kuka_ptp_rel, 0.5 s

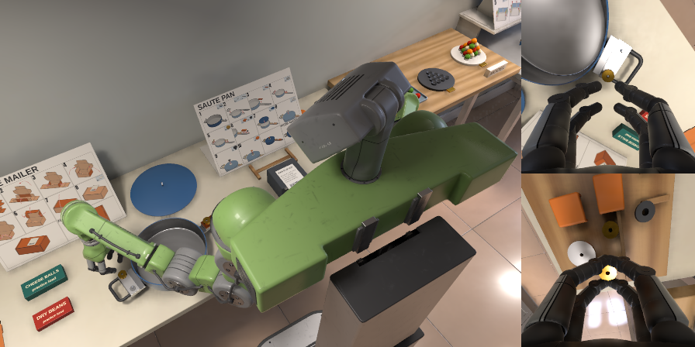R joints 47 20 19 67 129 136 91, 421 -560 879, 0 0 -100, 99 -16 0, 0, tips 19 -3 146, 18 3 146, -18 3 146, -18 -3 146. L joints 40 12 40 63 114 155 26, 452 506 949, 0 0 -100, -67 74 0, 18, tips 19 16 147, 18 -17 147, -18 -17 147, -18 17 146. Torso joints 755. Base. Camera -282 346 2041, 57 -28 -77, -48 -88 -3

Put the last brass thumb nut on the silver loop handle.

R: PTP_REL {A1 0.27, A2 0.45, A3 -0.38, A4 -0.45, A5 0.49, A6 -0.50, A7 0.12}
R: SET_thumb({thumb_x 0.0, thumb_y -1.0, thumb_z 0.5})
R: SET_index({index_x 0.0, index_y 1.6, index_z 0.7})
R: SET_middle({middle_x 0.0, middle_y 1.5, middle_z 0.7})
R: SET_ring({ring_x 0.0, ring_y -1.5, ring_z 0.8})
L: PTP_REL {A1 -0.27, A2 -0.68, A3 0.77, A4 0.24, A5 -0.59, A6 0.54, A7 -0.25}
L: GRIP(17.8)
SET_base({forward -0.9, left -13.4, turn_left 0.02})
